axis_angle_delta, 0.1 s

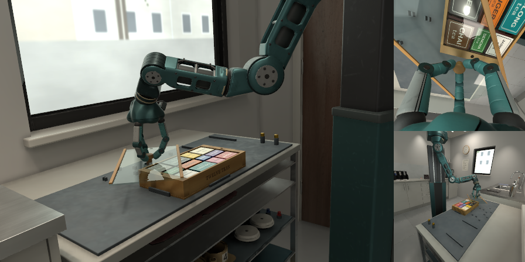R 307 396 114, 0 1 -100, -98 -18 0, 19, tips 0 -17 152, 15 8 152, -16 9 152. Base. Camera -572 655 381, 88 -41 -22, -43 -90 -6

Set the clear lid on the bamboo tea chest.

position: 1.5 -6.6 0.0; rotation: -0.02 0.00 -1.00 19.5; gripper: 0.4; thumb: 0.0 2.0 -1.1; index: -2.5 -1.5 -1.7; middle: 2.5 -1.5 -1.7
base: 0.0 0.0 0.0
